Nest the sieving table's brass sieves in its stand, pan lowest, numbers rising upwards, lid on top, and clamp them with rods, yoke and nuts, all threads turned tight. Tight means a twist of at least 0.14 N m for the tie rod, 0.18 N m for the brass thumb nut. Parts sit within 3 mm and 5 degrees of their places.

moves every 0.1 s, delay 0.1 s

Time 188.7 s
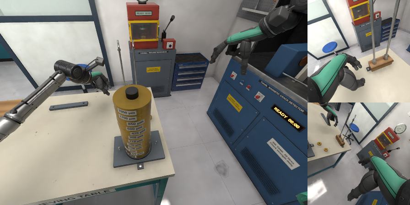C543 R570551360500600500434500576096t515488623i524605624m506606625r490540566l479539560e613553283 L446597377534594508522500402034t515477624i524429625m506428625r490460567l479461560e411568270

hold
R500499499
hold
R499501501t500504501i500493501m500496500 L500501502
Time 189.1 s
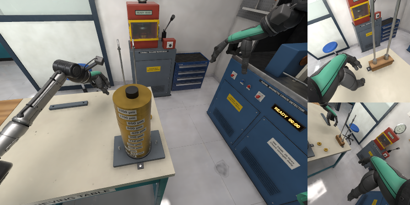C543 R570550360500600500435500576096t515488623i524605624m506606625r490540566l479539560e613553283 L446597377533594508522500402034t515477624i524429625m506428625r490460567l479461560e414571270

R495503502500501501500t500510501i500487501m500490500 L501503505
R490508505499502501500t500511501i500486500m500488500 L502507510
R482514510499504502500t500513500i500489500m500488500 L503512518
R475520516499506503500t500512500i500488500m500488500 L503517525
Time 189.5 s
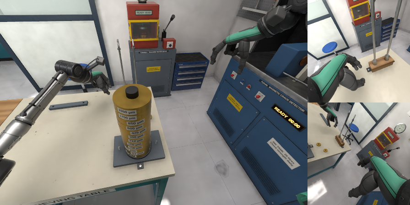C543 R567553362499600499436500577079t515499624i524590625m506595625r490540566l479539560e611555285 L446599381533594508522500402034t515477624i524429625m506428625r490460567l479461560e417570273

R468526520498507504500t500512500i500487500m500488500 L504519528
R463529522498508505500t500513500i500488500m500488500 L503517525
R461530522499508505500t500511500i500495500m500488500 L502511517
R461531522499508504500t500510500i500495500m500490500 L501506509
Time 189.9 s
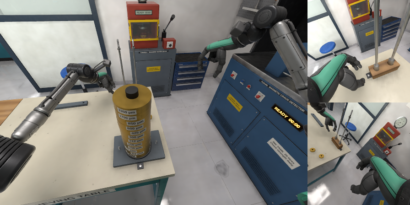C543 R554562369493600496444499583052t515512624i524577625m506582625r490540566l479539560e605559288 L448606390534594507522500402034t515477624i524429625m506428625r490460567l479461560e425566279

R460531521499509504500t500502500i500496500m500495500 L501502504
R460531522499509505500t500503500m500497500
R461532522498509505500
R462532523498509505500t501512498i499495499m500493498r500500498l500500498
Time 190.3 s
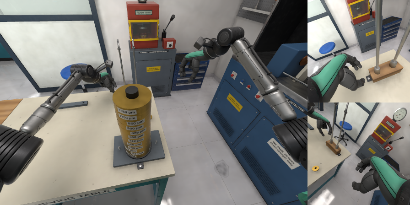C543 R537575378486599495454498589037t515520624i524572625m506572625r490540566l479539560e594565294 L448607393533594508522500402034t515477624i524429625m506428625r490460567l479461560e428564281

R461531523499509505500t500501500i500499500m500499500r499500500l500500499
R461530523499509505500i500501500m500502500
R461531522499509505500r500500501l500500501
R462531522499509505500
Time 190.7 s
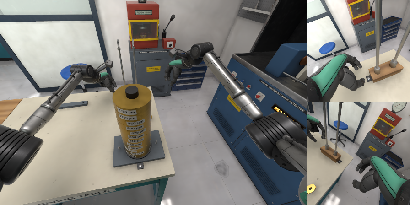C543 R520588388477597493466499594031t515524624i523570625m506570625r490540566l479539559e580569299 L448607393533594508522500402034t515477624i524429625m506428625r490460567l479461560e428564281

R462530522499509505500
R464529521499508504500
R470525518500507504500
R477519514500506503500
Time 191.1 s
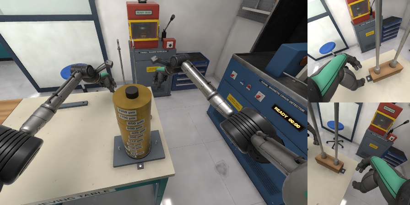C543 R502602398469595493479500598034t515522624i523571625m506572625r490540566l478539560e560568303 L448607393533594508522500402034t515477624i524429625m506428625r490460567l479461560e428564281

R485512510500505502500
R492507506
R497503502
hold
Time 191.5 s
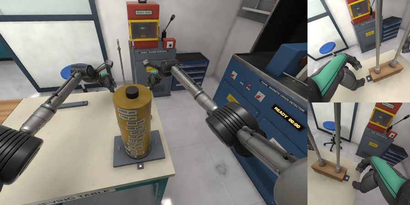C543 R496607401466594494484501599034t515522624i523571625m506572625r490540566l478539560e555566304 L448607393533594508522500402034t515477624i524429625m506428625r490460567l479461560e428564281

hold
hold
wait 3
R501500501
hold
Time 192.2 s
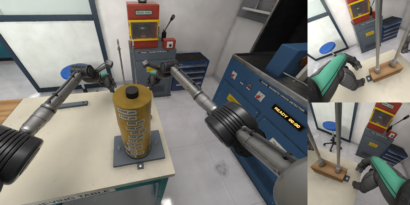C543 R495607402467594494484500599034t515522624i523571625m506572625r490540566l478539560e554566304 L448607393533594508522500402034t515477624i524429625m506428625r490460567l479461560e428564281

hold
hold
L504501500
L510503500
L518505500
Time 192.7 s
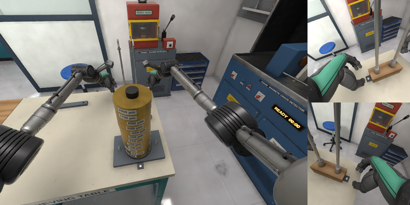C543 R495607402467594494484500599034t515522624i523571625m506572625r490540566l478539560e554565304 L449608393533594508522500402034t515477624i524429625m506428625r490460567l479461560e428564281

L524506500
L525506501
L522504502t500499500i500502500m500502500
L518502502t500497500r500500499l500500499
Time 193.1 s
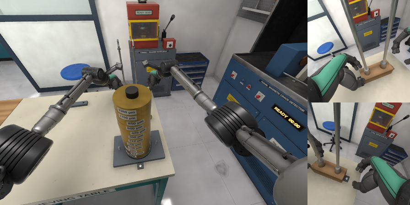C543 R495607402467594494484500599034t515522624i523571625m506572625r490540566l478539560e554565304 L459610393533594508522500402034t515477624i524429625m506428625r490460567l479461560e433565282

L513501502t500499500
Lt500496500i500503500m500502500
Lt500500501i501500500m500501500
L500499500t500501500i500499500l501500501
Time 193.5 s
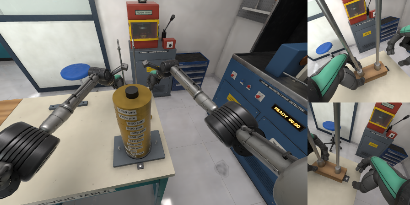C543 R495607402467594494484500599034t515522624i523571625m506572625r490540566l478539560e554565304 L463611394533594508522500402028t515474624i524432625m506431625r490460566l478461559e436564283

Lt500497500i500505500m500504500
Lt500495500i500505500
Li500506500m500504500
Lt500496500i500506500m500504500
Lt500496500i500506500m500504500
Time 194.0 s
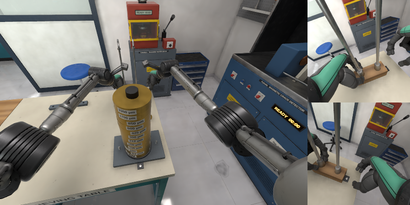C543 R495607402467594494484500599034t515522624i523571625m506572625r490540566l478539560e554565304 L463611394533594508522500402019t515470624i524437626m506436625r490460566l479461560e436564283

L500500499t500496500i500500499m500504500
Lt500501500m500504500
Li499500499m500505500
Lt500493498i499507499m500502499l500500499
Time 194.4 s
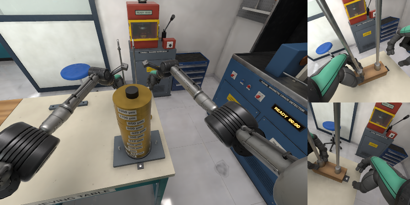C543 R495607402467594494484500599034t515522624i523571625m506572625r490540566l478539560e554565304 L463611394533594508522500402016t515469625i524437625m506439625r490460566l479461560e436564283

Lt501486496i499509498m500504497r500500497l500500497
Lt501481494i498511497m500507496
Lt501485495i498509497m500506497r500500497l501500497
Lt502486496r500500497l501499497
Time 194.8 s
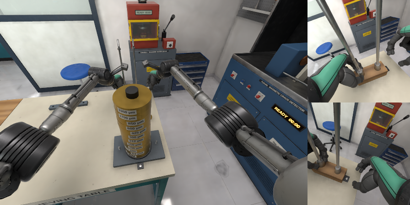C543 R495607402467594494484500599034t515522624i523571625m506572625r490540566l478539560e554565304 L463611394533594508522500402013t514467624i524438626m506439625r490460563l479461557e436564283

Li498510497m499507497
Lr500500497l500500498
Ll500500498
Lr500499497l500500498
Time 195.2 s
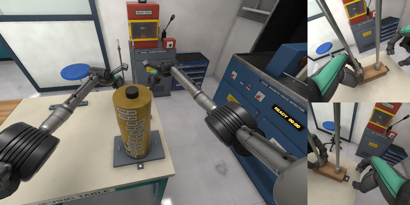C543 R495607402467594494484500599034t515522624i523571625m506572625r490540566l478539560e554565304 L463611394533594508522500402013t514467624i524438626m506439625r490460560l479460554e436564283

L500498500
L500495500t503485495l500499498
L500490499i498511497r499499499
L500482499t503486496i498510497
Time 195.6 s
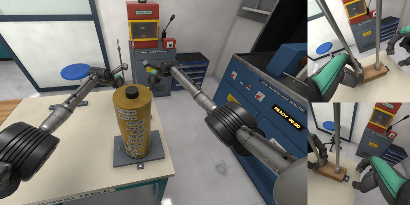C543 R495607402467594494484500599034t515522624i523571625m506572625r490540566l478539560e554565304 L463610394533594508522500402013t514467624i524438626m506440625r490459557l479460552e436564283

R498499498 L500477499t503485495i498511496r500499499l500499499
R493499497 L500473500500500500500t504483495m500507497r500499499
R484500496 L497474499l500499500
R475500494 L492476497
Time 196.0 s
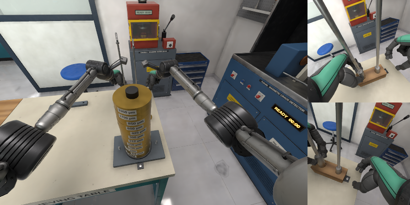C543 R494607401467594494484500599034t515522624i523571625m506572625r490540566l478539560e553566304 L463602394533594508522500403013t514467624i524439626m506440625r490458556l478458551e434562283

R471501493 L483483496
R473501494 L474490495
R478501495t500502500 L472496495
R483502496t500507499i500498500m500498500r500500499l501500499 L476498495
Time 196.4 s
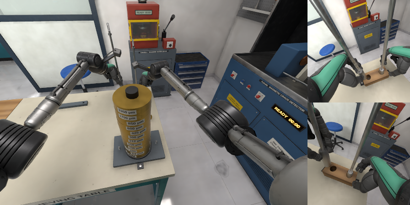C543 R483608399467594494484500599034t515522624i523571625m506572625r490540566l478539560e547564304 L457595393533594508522500403013t515467624i524438626m506441625r490458556l478458551e430562282

R490501498t500502500r500499500l501500500 L483498496
R496500499t500504500r500500499 L489499497t502483494i498512496m500505498e491498497
Rt500498500r500500501 L494499498
L498498499
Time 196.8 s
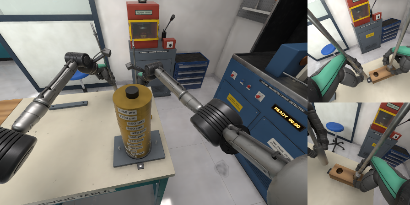C543 R478609398467594494484500599028t515527624i523569625m506570625r490540566l479539559e543563304 L448596391533594508522500403012t515467624i524438626m506441625r490458556l478458551e424562280

hold
Rt500502500i500498500m500498500
Rt500504500i500496500m500496500
Ri500496500m500496500
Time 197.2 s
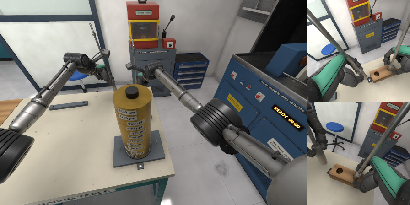C543 R478609398467594494484500599029t515525624i523569625m506569625r490540567l479539560e543563304 L448596391533594508522500403012t515467624i524438626m506441625r490458556l478458551e424562280

Rt500504500i500496500m500496500
Ri500496500m500496500
Rt500504500i500496500m500496500
Rt500498500i500496500m500496500
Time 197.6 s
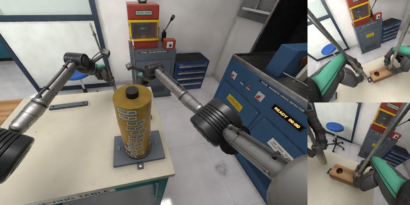C543 R478609398467594494484500599019t515529624i523563625m506564625r490540567l479539560e543563304 L448595391533594508522500403012t515467624i524438626m506441625r490458556l478458551e424562280

Rm500496500
Ri500501500m500496500 Li498513496m500504499
Ri500501500m500496500
Rm500495500
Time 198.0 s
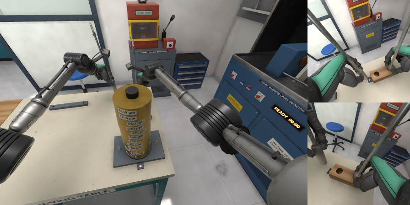C543 R478609398467594494484500599018t515527624i524561625m506559625r490540567l479539560e543563304 L448596391533594508522500403012t515467624i524438626m506441625r490458556l478458551e424562280

Rt500504500i500498500m500499500r500500499
Rt501509498i499495499m500497498r500500498l500500498
Rt501515496i499493497m500495496r500500497
Rt501515495i499493497m500493496r500500497l500500497
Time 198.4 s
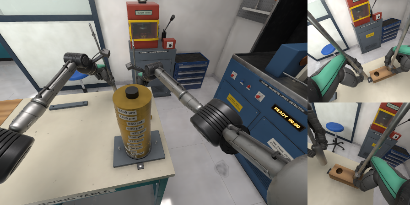C543 R478609398467594494484500599015t515529624i523560625m506558625r490540565l479539559e543563304 L448596391533594508522500403012t515467624i524438626m506441625r490458556l478458551e424562280

Rt501516496i499492498m500491497r500500497
Rm499491497r500500497l501501498
Rm499491496r500500497l501501498
Rr500500497l500501498
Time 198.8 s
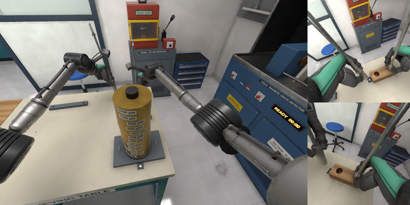C543 R478609398467594494484500599014t515530624i524559625m506558626r490540562l479540556e543563304 L448595391533594508522500403012t515467624i524438626m506441625r490458556l478458551e424562280

hold
Rr500501497l500500498
R500498499 L500498498
R500495499t502516495l500501498 L500498496
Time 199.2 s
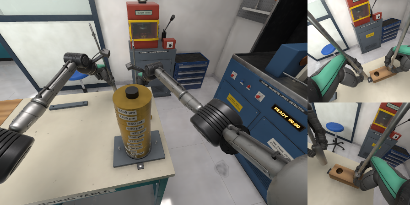C543 R478609398466594494484500599013t515530624i524559625m506558625r490540558l479541553e543563304 L448595391533594508522500403012t515467624i524438626m506441625r490458556l478458551e424562280

R500489500 L500499491
R499481500i499492497r499501499l500501499 L501498485
R500475499 L503498477500501501500
R500471499 L503498471
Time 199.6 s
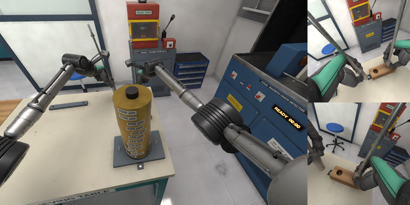C543 R478603398467594494484500599013t515530624i524559626m506558625r490542557l478542552e544562304 L449595385533594508522500402012t515466624i524438626m506441625r490457556l478458551e420567276

R502471497r500502499l500500499 L504499465
R503474492 L504498460500501500500i498514495m500503499
R507481484500498500500e521510499 L504498455
R511489475500495500500e529518495 L505498453499501501500
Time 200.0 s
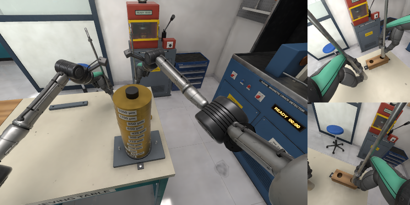C543 R480592395467594494483500599013t515530624i524559625m506558625r490543556l478542551e550563305 L451595369532594508521501402012t514466624i525438626m506441625r490457556l478458551e411574264

R516496466500493500500e534524490 L506499452
R519498459499492500500e537525485 L506499452499502501500
R521499456499492499500e538523483 L506499451t504484495
R521500454499492499500e537521481 L505500451499501501500
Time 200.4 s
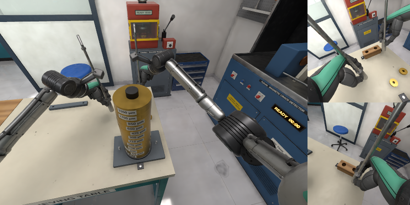C543 R487591381468594492475500597013t515530624i524559625m506558625r490543556l478542551e561571301 L453596351531595507520501402012t514466624i525438626m506441625r490457556l478458551e404578255

R521500454499492499500e536518480 L505501452499501501500
R521499454499491499500e536514479 L505503453499502501500
R522499455499491500500e535510478 L505506453
R522499455499491500500 L505507454499501501500
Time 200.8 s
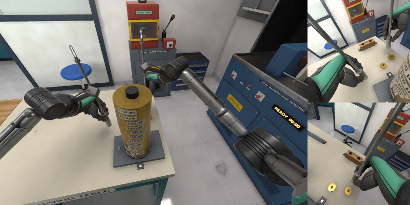C543 R498592360471595489462500593013t515530624i524559625m506558625r490543556l478542551e580580290 L455597329530595506518501402012t514467624i525438626m506441625r490457556l478458551e396579237

R522501454500491499500 L505508458
R522504454500491499500 L505508464e487492475
R522507456499492499500 L508507474499501500500t505484495i497514495
R521510457499492499500t503516495 L512506485
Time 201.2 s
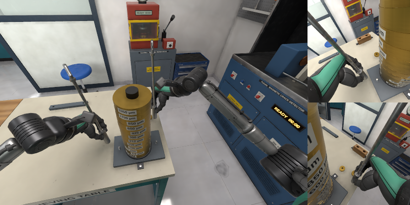C543 R507593341474595486452499588013t515530624i524559625m506558625r490543556l478542551e595582279 L458601314529596506518500402012t515467624i525438626m506441625r490457556l478458551e391577227

R520510460499493500500 L513504494
R517510465499493500500 L510503499
R510509472499494500500 L506501500
R499508480
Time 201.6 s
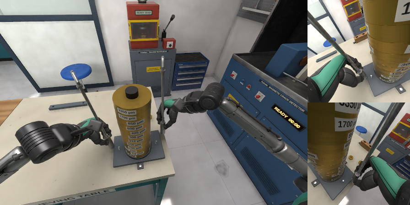C543 R514598326475596484444500583013t515530624i524560625m506557625r490543556l478542551e606580268 L462602312529596505517500402012t515467624i525438626m506441625r490457556l478458551e393579228

R492506488500498500500
R491503494 L499499500
R494501498
hold
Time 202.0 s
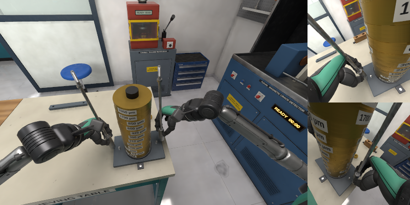C543 R511600323476596483442500582013t516530624i524560625m506557625r490543556l478542551e606581267 L462602312529596505517500402012t515467624i525438626m506441625r490457556l478458551e393579228

hold
hold
Lm501501499
hold
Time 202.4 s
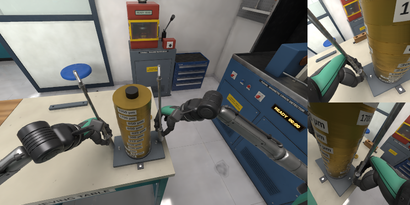C543 R511600323476596483442500582013t516531624i524560626m506557625r490543556l478542551e605581267 L462602312529596505517500402012t515467624i525438626m506441625r490457556l478458551e393579228

hold
R499499499 L502499500501500501500
R498499498500500501500i498491496m500492496 L505499500501500502500
R496498497501500503500 L510499500501500503500
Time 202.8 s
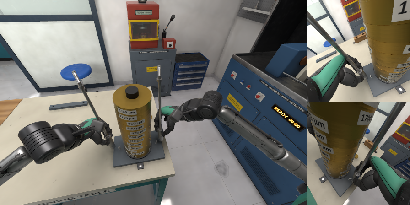C543 R511600323475595483442500582013t516531624i524560625m506558625r490543556l478542551e605581267 L463602313528596505517501402012t515467624i525438626m507441625r490457556l478458551e394580229

R494498497502500505500 L514499500501500503500
R494498497502500505500 L514500500501500504500
R496499497501500505500 L512500500
R497501497 L507501500501500502500
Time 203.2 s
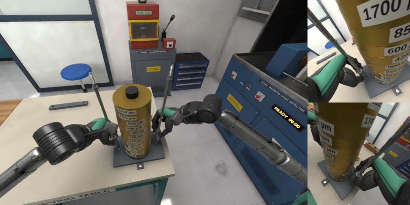C543 R508600322470594485443494582013t516530624i524560625m507558625r490543556l478542551e605582265 L468603313523597507517503402012t515467624i525438626m507441625r490457556l478458551e397583232

R498504498 L503503499500500501500
R499504499 L501503499
R500503500 L500503500
R500503500 L500505500
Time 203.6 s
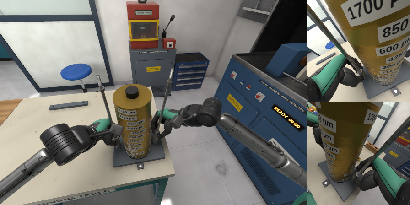C543 R508602321468594485443493582013t516530624i524560625m507558625r490543556l478542551e605583264 L469604313522597507517503402012t516467624i525438626m507441625r490457556l478458551e399584234

R500503500 L500504500
hold
hold
L500499500
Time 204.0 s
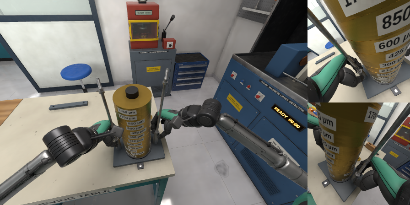C543 R508602322468594485443493582013t517530624i524560625m507557625r490543556l478542551e605583264 L469606313522597506517503402013t516467624i525438626m507441625r490457556l478458551e399585233

hold
Rt500516495m499493497
hold
R500502499501500500500
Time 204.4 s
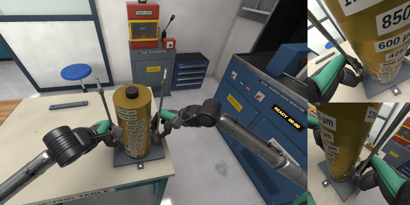C543 R508602322468594485443493582013t517530624i524560625m506557625r490543556l478542551e605583264 L469606313522597506517503402013t516467624i525438626m507441625r490457556l478458551e399585233

R500501500502500501500
hold
R500501500499500501500
R500501499497500501500
